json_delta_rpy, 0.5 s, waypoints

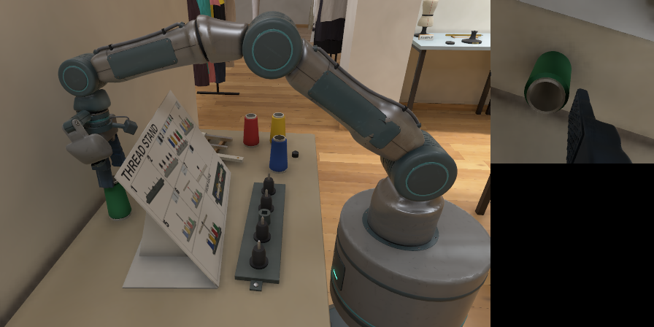R 727 76 118, 2 6 -100, -10 99 6, 72. Base. Camera 303 688 558, 13 -85 -51, -99 -14 -2

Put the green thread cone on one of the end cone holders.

{"arm": {"position": {"x": 0.8, "y": 1.2, "z": -44.0}, "rotation": {"roll": 0.0, "pitch": -0.1, "yaw": 0.0}}}
